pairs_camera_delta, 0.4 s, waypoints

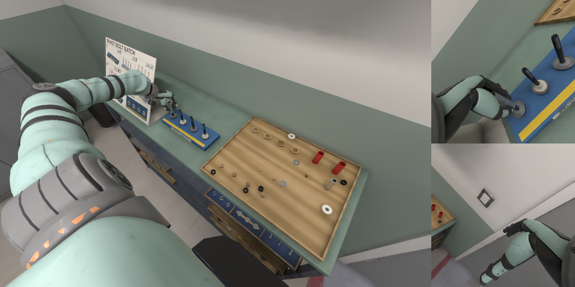R 509 47 20, 5 63 77, 64 -61 46, 81, tips 13 -10 103, 18 89 104, 3 90 105. L -205 -159 802, 6 63 77, -67 60 -44, 9, tips 13 -28 105, 21 -50 106, 5 -50 105. Base. Head 40 47. Camera 581, -6 -63 -77

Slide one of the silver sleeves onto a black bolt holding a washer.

R: position x=+0 y=+0 z=+0 rotation rx=+0.1 ry=-0.1 rz=+0.1 | L: position x=+1 y=+12 z=+15 rotation rx=+0.1 ry=+0.0 rz=+0.1 grip=-9 thumb thumb_x=+1 thumb_y=-6 thumb_z=-1 index index_x=-1 index_y=+4 index_z=-1 middle middle_x=+0 middle_y=+2 middle_z=+0 | base forward=+0 left=+0 turn_left=+0.0
